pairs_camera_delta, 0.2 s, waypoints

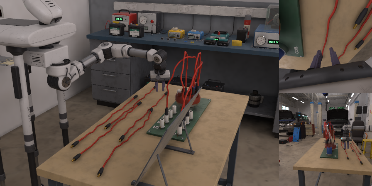R 123 -24 1955, 4 80 59, -100 5 -1, 27. Base. Camera 1566, 0 -94 -35

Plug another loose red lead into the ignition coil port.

position x=+30 y=-2 z=+63 rotation rx=+9.4 ry=+14.5 rz=+6.0 | base forward=+0 left=+0 turn_left=+0.0
